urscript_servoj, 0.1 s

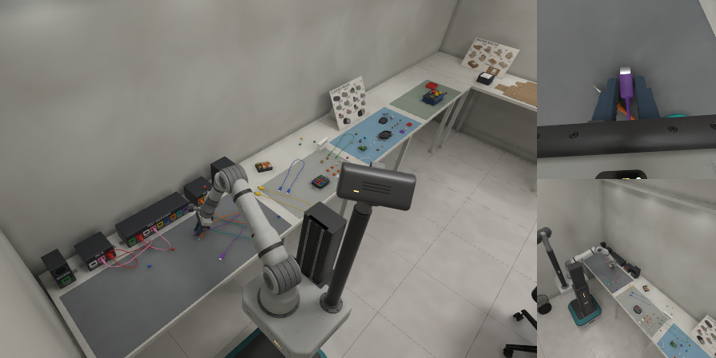R joints 101 59 91 47 34 -121, 34 -603 21, 39 -16 -91, -36 -93 0, 20. Torso joints 585. Base. Camera 617 432 1419, -54 -52 -66, -72 69 6
servoj([1.7666, 1.0335, 1.5873, 0.8213, 0.6010, -2.1063])
rq_move(210)
set_torso([0.585])
set_base([0.000, 0.000, 0.0000])

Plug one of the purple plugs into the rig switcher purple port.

servoj([1.7714, 1.0349, 1.5873, 0.8206, 0.6020, -2.1102])
rq_move(255)
set_base([0.000, 0.000, 0.0001])
